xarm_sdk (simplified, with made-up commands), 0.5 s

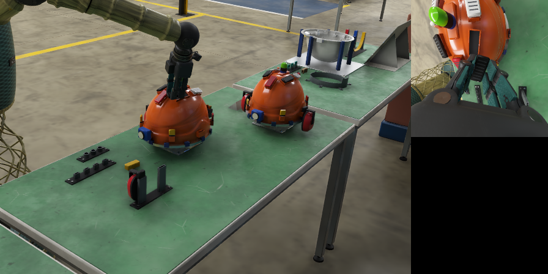R 856 -233 259, -14 32 -94, 43 -83 -34, 25. Base. Camera 949 -1878 875, 1 90 -43, 100 1 5
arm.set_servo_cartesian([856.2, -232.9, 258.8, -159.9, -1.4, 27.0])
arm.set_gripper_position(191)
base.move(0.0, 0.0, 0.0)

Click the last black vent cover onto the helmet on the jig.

arm.set_servo_cartesian([880.0, -192.7, 256.2, -156.4, -6.5, 37.5])
arm.set_gripper_position(0)
